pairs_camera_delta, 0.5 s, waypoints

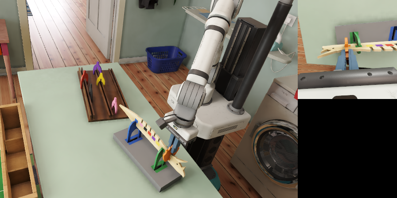R 80 165 846, -18 79 59, -61 -56 56, 6. Camera 770, 16 -80 -58

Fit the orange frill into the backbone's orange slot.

position x=-1 y=-2 z=+1 rotation rx=-0.8 ry=+0.1 rz=-0.9 grip=+11
